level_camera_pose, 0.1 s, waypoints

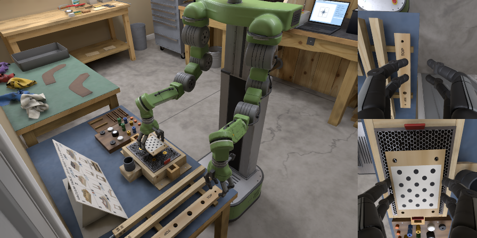R -197 874 974, -1 100 0, -75 -1 -66, 96, tips 19 -57 147, 18 55 147, -18 55 147, -18 -56 147. L 110 844 650, 0 100 0, 66 0 -75, 36, tips 18 26 146, 18 -26 146, -18 -25 147, -18 26 147. Base. Camera 1663, -4 60 80, 100 6 0
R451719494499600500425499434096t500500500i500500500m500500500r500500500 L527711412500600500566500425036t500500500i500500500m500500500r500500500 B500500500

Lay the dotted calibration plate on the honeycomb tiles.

R450719494500600499424500435081t500504501i500492501m500493501r500510501 L527711413500600500566500425036m500501500r500499500 B500499500
